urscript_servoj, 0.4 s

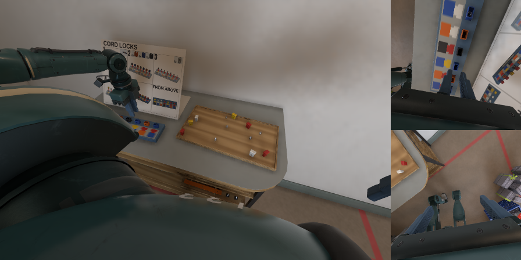R joints 98 50 -76 125 -74 103 -103, 343 -176 1032, 0 0 -100, 0 -100 0, 110. L joints 63 102 -80 101 92 -73 -67, 301 559 857, 0 0 -100, 91 41 0, 19. Torso joints 354. Base. Head 40 48. Camera 90 50 1280, 52 43 -74, 64 -77 0
servoj([1.7180, 0.8789, -1.3289, 2.1793, -1.2842, 1.8041, -1.7958]) # right
rq_move(0) # right
servoj([1.0963, 1.7736, -1.3892, 1.7612, 1.6140, -1.2727, -1.1612]) # left
rq_move(212) # left
set_torso([0.354])
set_base([0.000, 0.000, 0.0000])
set_head([0.6904, 0.8374])

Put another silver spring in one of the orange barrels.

servoj([1.0895, 1.5888, -1.3047, 1.9367, 1.5109, -1.3671, -0.8037]) # left
